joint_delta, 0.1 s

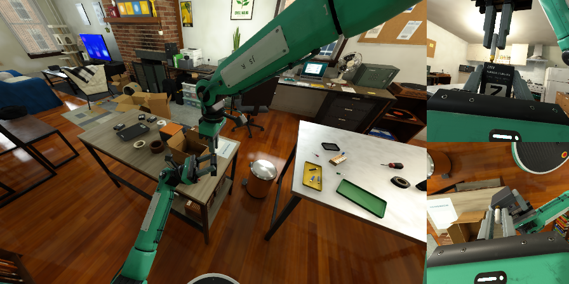R joints 144 0 -140 101 -29 53 167, 518 -1 364, 0 -1 -100, -91 42 0, 16. L joints 11 3 -12 103 -60 69 -76, 503 5 304, -1 -86 50, -100 1 -1, 54. Torso joints 658. Base. Head 0 40. Camera 140 0 709, 76 0 -65, 0 -100 0

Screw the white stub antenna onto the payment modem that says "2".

R499502502500497502492500 L500500500500500500500490 B500500500 E501500
